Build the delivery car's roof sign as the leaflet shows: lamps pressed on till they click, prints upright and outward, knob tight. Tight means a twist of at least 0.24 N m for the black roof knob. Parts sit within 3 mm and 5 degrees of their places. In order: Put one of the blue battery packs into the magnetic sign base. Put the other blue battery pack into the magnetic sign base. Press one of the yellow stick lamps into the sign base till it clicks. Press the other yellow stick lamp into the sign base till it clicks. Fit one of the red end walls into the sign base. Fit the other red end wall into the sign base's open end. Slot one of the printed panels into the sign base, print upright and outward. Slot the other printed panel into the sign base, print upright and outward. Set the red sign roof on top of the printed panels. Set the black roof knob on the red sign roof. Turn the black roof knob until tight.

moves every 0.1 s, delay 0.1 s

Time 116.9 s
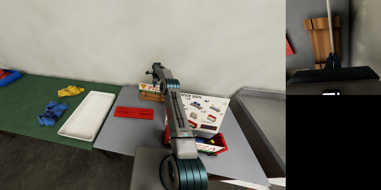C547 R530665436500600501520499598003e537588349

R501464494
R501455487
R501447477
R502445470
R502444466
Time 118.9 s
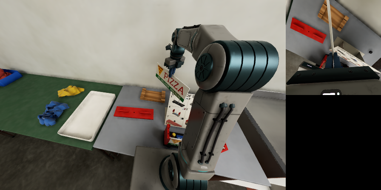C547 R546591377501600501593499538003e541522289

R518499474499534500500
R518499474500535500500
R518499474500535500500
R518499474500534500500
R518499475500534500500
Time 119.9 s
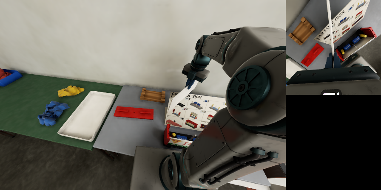C547 R565591349500600500561500421003e541516265

R518503473500534500500
R520507471500534500500
R521518467500531500500
R521529466500527500500
R518539467500520500500
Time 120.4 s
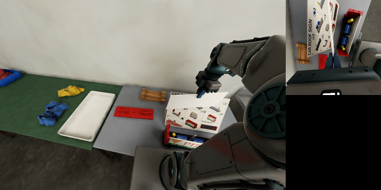C547 R576595333500600500502500400003e541516255

R516544470500513500500
R513547474500506500500
R511546477500502500500
R508537482
R505524488
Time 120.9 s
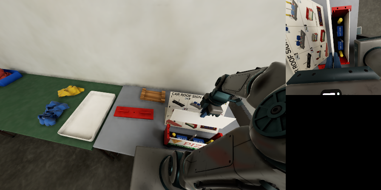C547 R584619318499600500480500402003e541516254

R503511494
R501503498
hold
hold
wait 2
R501499501
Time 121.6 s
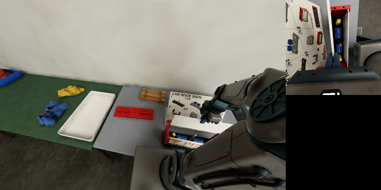C547 R585626314500600500480500402003e542516257

hold
hold
hold
R499500500
R498501500500500499500
R496502500
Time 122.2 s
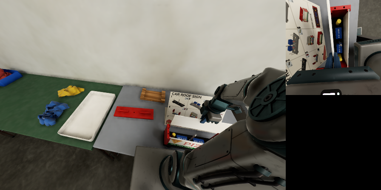C547 R585626315500600500480500402003e542516257

R497503500
R499505500
R500506500
R500505500
R500505500
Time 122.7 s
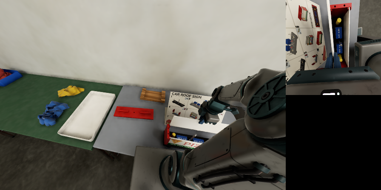C547 R584629315500600500480500402003e542516258

R500505500
R500503500
hold
hold
R500509500
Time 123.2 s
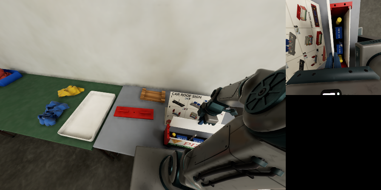C547 R584631315500600500480500402003e543516259

R500518500
R500525500
R500527500
R500529500
R500529500
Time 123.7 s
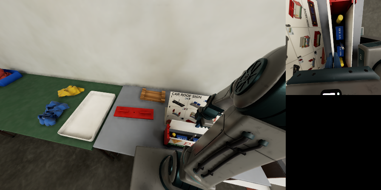C547 R584642315500600500480500402003e546517268

R500529500
R500528500
R500524500
R500519500
R500512499
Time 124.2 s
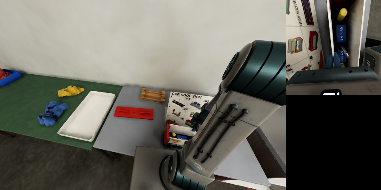C547 R584657315500600500480500402003e552521284

R500507499
R499503500
hold
hold
hold
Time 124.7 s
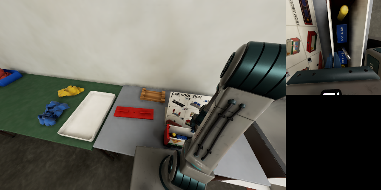C547 R584660315501600500480500402003e554523288

R500500500500500500523
hold
hold
hold
R500495500
R500486500
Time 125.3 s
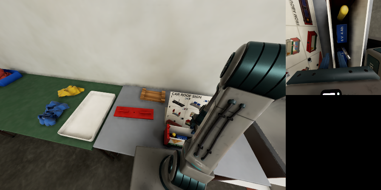C547 R584660315501600500480500402026e554522287

R497481502
R492481505500499500500
R482484514500497500500
R469487524500496501500
R458492530500496501500
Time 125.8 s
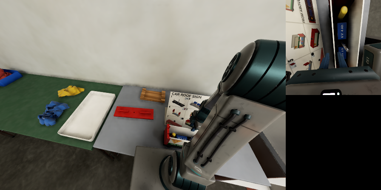C547 R580652318501600500482500402026e548519280

R452499532500497500500
R449506532500498500516
R449511532500498500500
R449515531
R449517530500499501500
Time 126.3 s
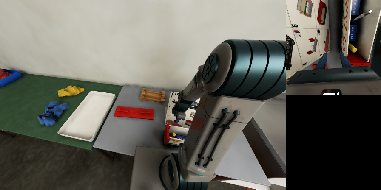C547 R552653336501600500488500401042e539522290

R449518530
R450520530
R450521529
R451522528
R451524527
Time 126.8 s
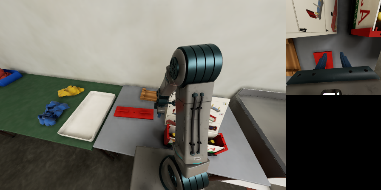C547 R528662351501600499488499401042e528529304

R452525527
R453525527
R455524526
R462520522
R473514515
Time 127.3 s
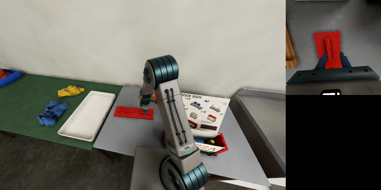C547 R502676366501600499488499401042e511543318

R485508508
R495503504
hold
hold
hold
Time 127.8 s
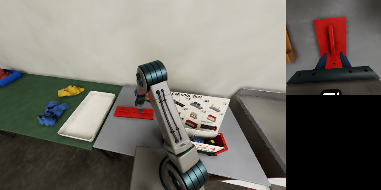C547 R494680370501600500488500401042e506549321

hold
R499511501
R499521502499499500500
R499523501
R500517501
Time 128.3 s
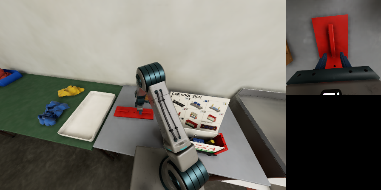C547 R494686371500600499489499401042e506552323

R500509499
hold
hold
R500500500500500500460
R500500500500500500460
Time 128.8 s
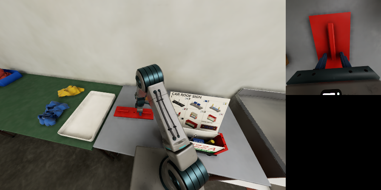C547 R494689371500600499489499401042e505555326

R500500500500500500460
hold
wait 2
R501491498
R503480494
R506466485500501501500
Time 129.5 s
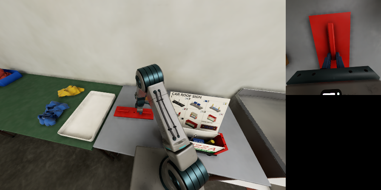C547 R494688370501600499489499401015e505554325

R510455477
R512448473
R512447471500501500500
R515448470
R521451468500501500500
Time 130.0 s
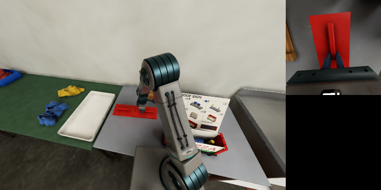C547 R499665359500600499488499401015e512535307

R529456467
R536463467500502500500
R544472469
R550481470
R554489472499501501500
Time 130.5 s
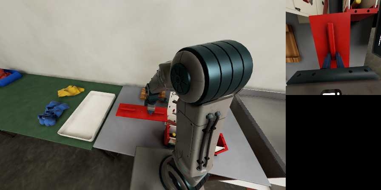C547 R516643341501600500486500401015e527520282

R556495473499502500500
R557498474500502500500
R557499475
R557499475500501500500
R557500475
